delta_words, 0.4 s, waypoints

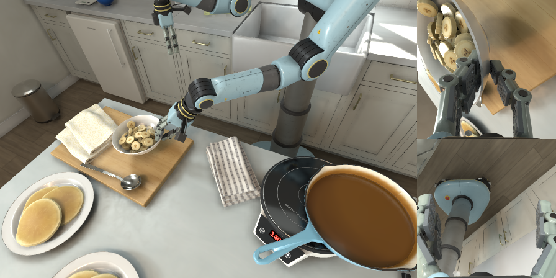R -197 494 957, 0 100 0, -31 0 95, 104. L -201 579 525, -67 74 2, 74 67 -2, 8. Camera 680, -6 75 65, 100 7 0

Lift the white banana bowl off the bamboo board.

R right 1 L right 10 up 30 near 20 ccw 6 tipleft 1 close 8
